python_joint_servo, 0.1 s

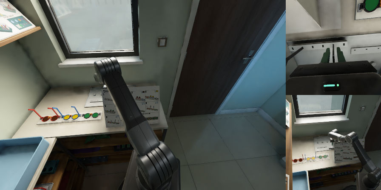R joints -45 69 47 2 67 -153, 578 439 83, -6 -2 -100, -30 95 0, 22. Torso joints 493. Base. Head 12 42. Camera -86 21 781, 72 16 -67, 21 -98 0
arm.servo_j([-0.789, 1.209, 0.816, 0.030, 1.166, -2.672])
arm.gripper.move(0.022)
torso.move(0.493)
base.move(0.000, 0.000, 0.000)
head.move(0.214, 0.738)

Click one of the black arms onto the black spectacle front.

arm.servo_j([-0.789, 1.209, 0.815, 0.030, 1.168, -2.672])
arm.gripper.move(0.000)
base.move(0.000, 0.000, -0.001)
